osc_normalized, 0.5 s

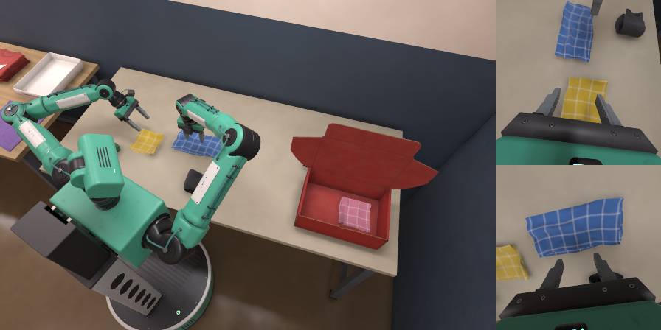R 510 33 928, -1 0 -100, 26 -96 0, 60. L 451 291 927, 14 -56 -82, -97 -26 1, 70. Base. Camera -82 -613 2019, 46 28 -84, 53 -85 1

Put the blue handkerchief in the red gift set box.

[0.228, 0.051, -0.459, -0.002, 0.004, 0.000, -0.12, 0.000, 0.000, 0.000, -0.003, -0.003, 0.000, -0.27, 0.000, 0.000, 0.000]
